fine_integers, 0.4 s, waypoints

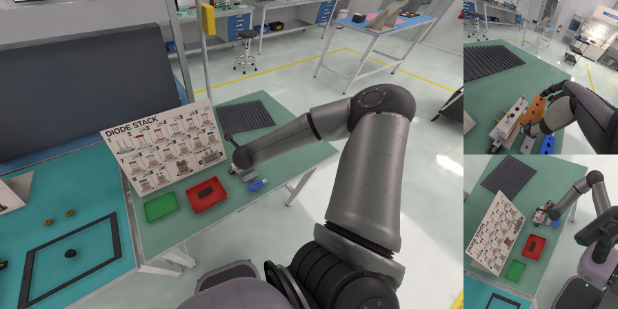R 491 -221 147, 46 10 -88, 21 -98 0, 42, tips 12 1 105, 13 74 105, 5 38 52, -8 36 46. Base. Head -18 52. Camera 122 -25 673, 58 -19 -79, -31 -95 0
49103,-22123,14655,-29817,-3079,-7414,4238,1232,121,10466,1255,7422,10547,527,3817,5232,-846,3564,4650,0,0,0,-3146,9080

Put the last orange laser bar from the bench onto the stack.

49374,-22062,14833,-29861,-2954,-7394,2674,1432,1922,10466,1368,5703,10447,530,3732,5323,-846,3664,4650,-14,0,0,-3142,9053
